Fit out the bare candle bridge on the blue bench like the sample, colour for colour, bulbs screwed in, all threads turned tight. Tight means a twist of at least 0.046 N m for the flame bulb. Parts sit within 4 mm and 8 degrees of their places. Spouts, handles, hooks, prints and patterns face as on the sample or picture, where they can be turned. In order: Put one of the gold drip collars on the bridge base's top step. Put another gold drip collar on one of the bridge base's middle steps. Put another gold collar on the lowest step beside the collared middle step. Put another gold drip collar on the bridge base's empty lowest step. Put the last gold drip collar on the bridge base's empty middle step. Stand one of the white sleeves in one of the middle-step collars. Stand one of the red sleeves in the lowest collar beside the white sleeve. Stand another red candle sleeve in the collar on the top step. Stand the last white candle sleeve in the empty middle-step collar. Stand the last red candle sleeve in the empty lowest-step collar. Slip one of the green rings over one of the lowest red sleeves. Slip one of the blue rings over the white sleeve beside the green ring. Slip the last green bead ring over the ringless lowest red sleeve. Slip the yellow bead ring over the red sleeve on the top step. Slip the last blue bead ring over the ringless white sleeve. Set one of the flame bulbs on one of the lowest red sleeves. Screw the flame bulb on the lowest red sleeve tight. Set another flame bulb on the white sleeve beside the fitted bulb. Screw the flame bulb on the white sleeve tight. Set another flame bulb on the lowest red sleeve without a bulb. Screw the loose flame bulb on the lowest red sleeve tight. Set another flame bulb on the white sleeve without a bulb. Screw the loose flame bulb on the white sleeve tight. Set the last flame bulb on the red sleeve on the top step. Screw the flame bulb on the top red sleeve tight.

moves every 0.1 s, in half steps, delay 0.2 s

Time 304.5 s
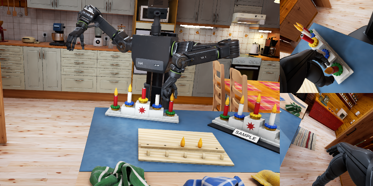C515 R415535590500600500457500410081t513490603i518589604m503590605r489590602l476588586e416486687 L546588555538592498592462495030t512482604i520440605m505440605r492467554l482467550e620521574

L508498495498342502500e504498504
L508498495498342500500e498498496
L508498497498344500500e485490489
L510500499498344500500e481484486
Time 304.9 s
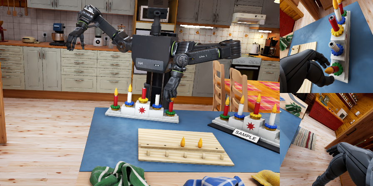C515 R415535590500600500457500410081t513490603i518589604m503590605r489590602l476588586e416485687 L547588555524593530558462572030t512482604i520440605m505440605r492466555l482468550e622522576

L510500503498344500500e472480482
L510498505498342500500e464470479
L511498507500342500500e458452479
L509498509500344500500e448438480
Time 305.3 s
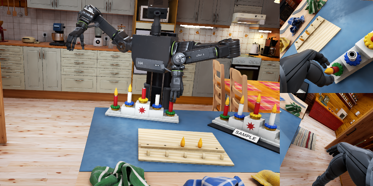C515 R415535590500600500457500410081t513490603i518589604m503590605r489590602l476588586e416485687 L547588555498593538495462592030t512482604i520440605m505440605r492466556l482468550e620520574

L509498509500346498500e446442480
L507498509500362498500e452456484
L505498508500386498500e463464489
L502498506500424498500e471474492
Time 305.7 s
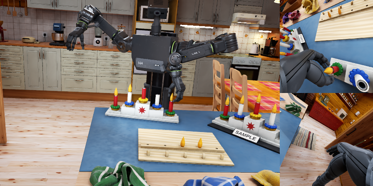C515 R415535590500600500457500410081t513490603i518589604m503590605r489590602l476588586e416485687 L547588556470592524428461558030t512482604i520440605m505440605r492466556l482468550e613513571

L502498504
hold
hold
hold
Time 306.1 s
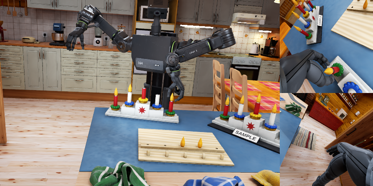C515 R415535590500600500457500410081t513490603i518589604m503590605r489590602l476588586e416485687 L547588556463593507409462517030t512482604i520440605m505440605r492466556l482468550e609508570

hold
L500500502498506500500t501498500i500502500m500502500
L500500502498512500500t501492500i500508500m500508500
L500500502500516500500t500489500i500511500m500511500
